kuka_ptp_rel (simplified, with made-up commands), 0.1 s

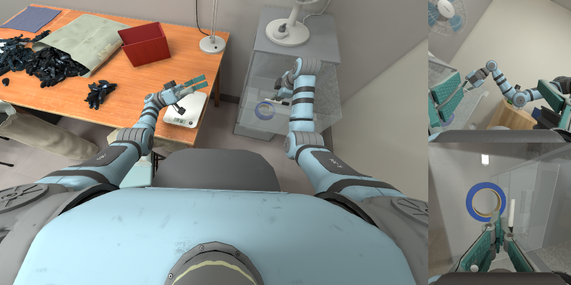R joints 40 8 75 6 -97 -82, 552 -273 125, 33 -3 -94, 93 -18 33, 0. L joints 39 7 35 121 -101 -68, 471 65 273, 2 -89 46, -84 23 49, 120. Torso joints 263. Camera 79 2 655, 40 1 -92, 4 -100 0

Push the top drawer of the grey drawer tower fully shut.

R: PTP_REL {A1 -2.40, A2 0.62, A3 5.97, A4 -0.01, A5 0.66, A6 0.34}
R: GRIP(0.3)
L: PTP_REL {A1 -0.03, A2 0.00, A3 0.06, A4 0.01, A5 0.01, A6 0.02}
